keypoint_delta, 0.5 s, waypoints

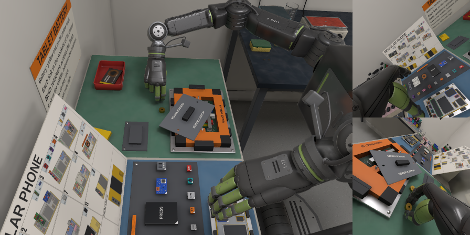R -15 700 774, 0 100 0, 3 0 -100, 19, tips 14 29 124, 24 62 125, 6 63 125, -10 43 56, -22 42 51. L 158 462 244, 0 100 0, 100 0 3, 96, tips 15 12 123, 21 -106 124, 4 -106 125, -13 -107 122, -28 -104 102. Base. Camera 710, 5 73 69, 100 -7 0

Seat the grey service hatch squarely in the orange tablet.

R500492500500499513500499488t501495500i500509500m500508500r500496507l500499506 L500500501500500498500500498 B500500500
